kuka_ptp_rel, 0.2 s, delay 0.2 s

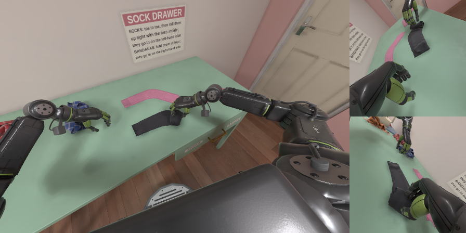R joints 51 60 -64 108 89 -40 -24, 463 -162 229, 11 20 -97, 49 84 22, 28, tips 15 25 124, 21 68 125, 4 68 125, -12 69 122, -28 71 110. L joints 44 46 -37 90 83 -75 -41, 506 224 232, 1 0 -100, -39 92 0, 38, tips 15 -20 124, 21 -73 125, 4 -73 126, -12 -73 122, -28 -76 109. Torso joints 399. Base. Head -18 52. Camera 93 -24 723, 58 -19 -79, -31 -95 0

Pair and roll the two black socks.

R: PTP_REL {A1 -0.38, A2 -0.11, A3 -0.13, A4 -0.15, A5 -0.19, A6 0.39, A7 -0.20}
L: GRIP(38.3)
